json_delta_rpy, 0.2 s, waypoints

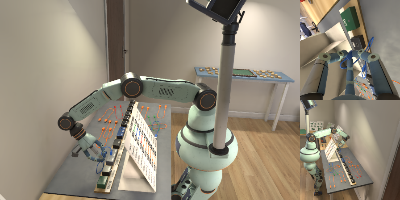R 480 188 108, -62 3 -78, 47 -79 -40, 14, tips 0 -16 145, 12 7 145, -14 8 146. Base. Camera 191 1072 843, 6 -91 -41, -100 -8 4

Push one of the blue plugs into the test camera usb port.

{"arm": {"position": {"x": -14.6, "y": -3.2, "z": -14.1}, "rotation": {"roll": -5.5, "pitch": 6.0, "yaw": -5.3}, "grip": 0.00, "thumb": {"thumb_x": 0.0, "thumb_y": 7.6, "thumb_z": -3.7}, "index": {"index_x": -5.6, "index_y": -2.6, "index_z": -3.0}, "middle": {"middle_x": 8.3, "middle_y": -9.1, "middle_z": -5.2}}}
